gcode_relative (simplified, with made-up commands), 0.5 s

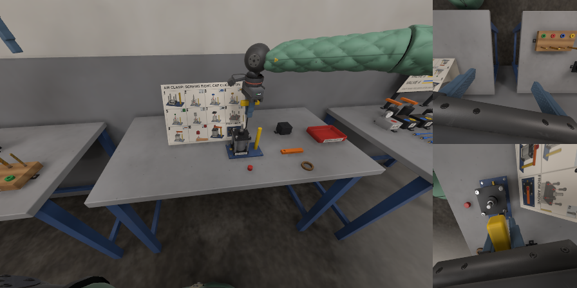R 722 -70 197, 0 0 -100, 95 30 0, 17. L 546 655 448, 0 0 -100, 0 100 0, 110. Base. Camera 144 12 502, 76 8 -65, 10 -99 0

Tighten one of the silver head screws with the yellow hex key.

T1 G91 G1 X-1.3 Y0.9 Z-0.9 A-0.1 B-0.2 C-59.2 S0.8
T2 G91 G1 X-0.3 Y0.2 Z0.0
